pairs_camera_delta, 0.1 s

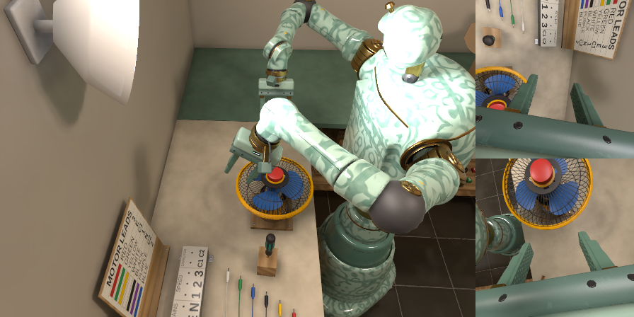R 123 -142 1240, -1 92 39, -100 -3 4, 68. L 5 37 927, -40 60 69, -89 -44 -14, 50. Base. Camera 1964, -2 -66 -75

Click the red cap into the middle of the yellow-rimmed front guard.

done
